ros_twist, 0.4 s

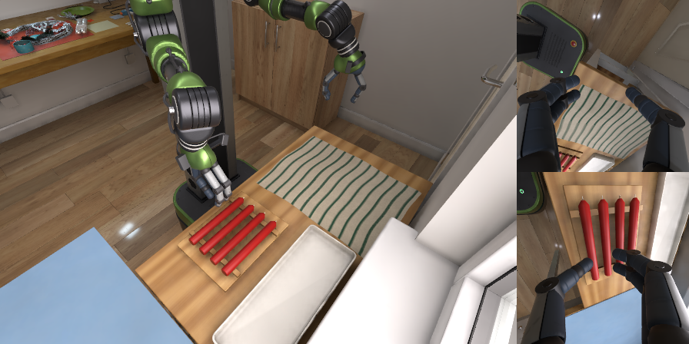R 376 -333 107, 37 2 -93, 93 4 37, 28, tips 0 -23 146, 12 22 146, -12 22 146. L 369 214 137, 0 0 -100, 89 45 0, 66, tips 0 42 145, 12 -40 146, -12 -40 146. Base. Camera 733 -570 626, -47 51 -72, 72 69 2

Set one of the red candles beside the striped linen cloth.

right_twist: {linear: {x: 0.000, y: 0.002, z: -0.043}, angular: {x: 0.00, y: 0.00, z: 0.00}}
right_gripper: {position: 0.028}
right_thumb: {thumb_x: 0.000, thumb_y: 0.000, thumb_z: 0.000}
right_index: {index_x: 0.000, index_y: 0.000, index_z: 0.000}
right_middle: {middle_x: 0.000, middle_y: 0.000, middle_z: 0.000}
left_twist: {linear: {x: 0.001, y: -0.002, z: -0.043}, angular: {x: 0.00, y: 0.00, z: 0.00}}
left_gripper: {position: 0.066}
left_thumb: {thumb_x: 0.000, thumb_y: 0.000, thumb_z: 0.000}
left_index: {index_x: 0.000, index_y: 0.000, index_z: 0.000}
left_middle: {middle_x: 0.000, middle_y: 0.000, middle_z: 0.000}
cmd_vel: {linear: {x: 0.000, y: 0.000}, angular: {z: 0.000}}
